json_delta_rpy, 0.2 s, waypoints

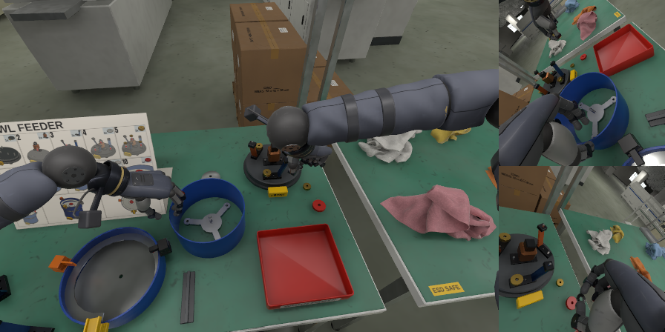R 496 -178 1004, 0 -1 -100, 64 -77 1, 5, tips 17 32 107, 19 59 108, 6 44 64, -10 42 57, -22 42 52. L 435 157 955, 0 0 -100, -30 96 0, 26, tips 15 -26 124, 24 -67 125, 6 -67 125, -10 -40 66, -21 -39 60. Base. Head -6 48. Camera 128 -8 1439, 67 -7 -74, -11 -99 0

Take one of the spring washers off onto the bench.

{"right": {"position": {"x": -5.8, "y": 0.7, "z": -67.1}, "rotation": {"roll": 0.0, "pitch": 0.0, "yaw": -1.0}, "grip": 0.00, "thumb": {"thumb_x": -0.1, "thumb_y": 2.9, "thumb_z": -1.9}, "index": {"index_x": -0.2, "index_y": -4.5, "index_z": -2.1}, "middle": {"middle_x": 0.0, "middle_y": 0.1, "middle_z": 0.0}, "ring": {"ring_x": -0.2, "ring_y": 0.2, "ring_z": 0.0}, "little": {"little_x": 0.4, "little_y": 0.0, "little_z": -0.1}}, "left": {"position": {"x": 0.5, "y": -0.2, "z": -0.1}, "thumb": {"thumb_x": 0.1, "thumb_y": 0.2, "thumb_z": 0.0}, "index": {"index_x": 0.0, "index_y": -0.1, "index_z": 0.0}, "middle": {"middle_x": -0.6, "middle_y": 0.1, "middle_z": 0.1}, "ring": {"ring_x": -0.1, "ring_y": -0.1, "ring_z": -0.4}, "little": {"little_x": 0.5, "little_y": 0.0, "little_z": -0.6}}, "base": {"forward": 0.1, "left": 0.0, "turn_left": 0.0}, "head": {"pan": -0.1, "tilt": 0.1}}
